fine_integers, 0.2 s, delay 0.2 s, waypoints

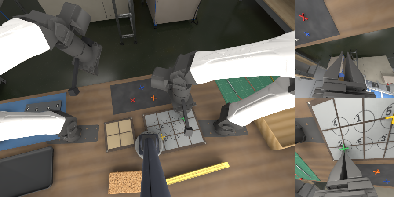R 111 -143 29, 3 -16 -99, -16 97 -17, 2. L 271 203 113, 36 -15 -92, 35 94 -1, 13. Camera -78 7 571, 45 -2 -89, -4 -100 0
11074,-14343,2872,-2566,31009,-2614,177,27064,20271,11297,4892,27005,-1121,1276

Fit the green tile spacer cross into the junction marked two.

11102,-14081,2756,-2655,31019,-2413,0,27075,20245,11328,4829,27019,-1144,1261
